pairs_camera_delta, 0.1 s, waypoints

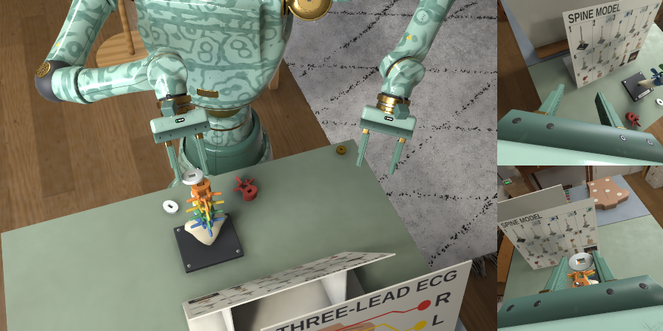R -114 13 1092, 23 97 10, -95 25 -19, 45. L 278 -2 1183, -20 95 25, -95 -26 20, 59. Base. Camera 1218, 0 -60 -80

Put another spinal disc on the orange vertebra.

R: position x=+14 y=-10 z=+9 rotation rx=+0.2 ry=+0.0 rz=+0.0 grip=-10 | L: position x=-1 y=+0 z=+0 | base forward=+0 left=+0 turn_left=+0.0
